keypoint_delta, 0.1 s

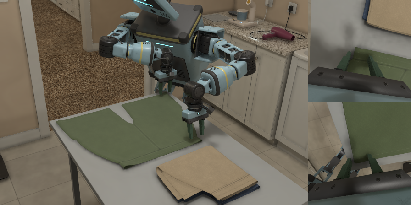R 76 893 1772, -1 100 0, -85 0 -53, 48. L 203 889 1340, 10 98 -14, -85 1 -53, 50. Base. Camera 1723, 1 48 88, 100 -2 0

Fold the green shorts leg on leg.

R500509500500500500500500500 L500509499503500502496500498 B500500500
